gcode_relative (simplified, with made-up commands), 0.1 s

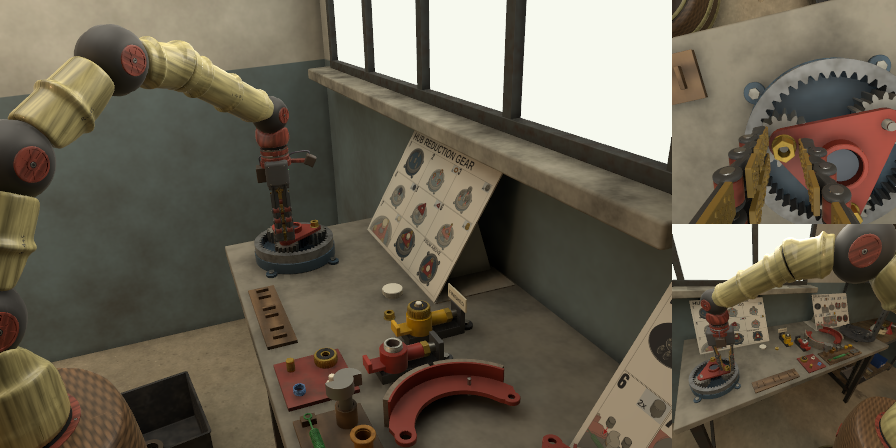R 689 228 901, 0 -1 -100, 54 84 -1, 27. Camera 21 -829 1432, 57 73 -39, 76 -64 -8

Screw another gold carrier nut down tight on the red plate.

G91 G1 X0.0 Y0.0 Z0.0 A0.2 B0.0 C0.8 S8.2
